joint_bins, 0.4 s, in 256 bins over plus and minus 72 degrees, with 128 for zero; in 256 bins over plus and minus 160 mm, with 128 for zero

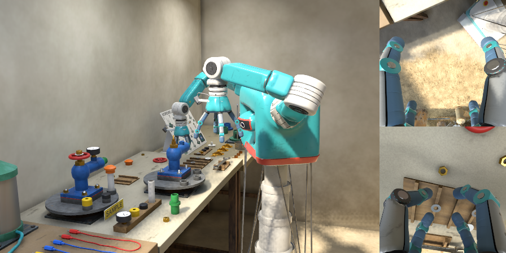R joints 98 82 -122 113 -83 54 7, 386 -401 84, -3 0 -100, -83 -56 3, 44, tips 0 -28 123, 29 0 123, 0 29 123, -29 0 123. L joints 53 104 -25 124 -63 102 -46, 305 402 328, 0 0 -100, 0 -100 0, 126, tips 0 73 123, 73 0 123, 0 -73 123, -73 0 123. Torso joints 451. Base. Camera 481 1699 605, -6 -98 -19, -100 7 -2

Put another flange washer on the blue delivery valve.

114 151 128 135 116 122 120 88 128 128 128 128 128 128 128 128 128 128 128 128 128 128 128 128 128 128 128 255 128 128 128 128 128 128 128 128 128 128 128 128 128 128 128 128
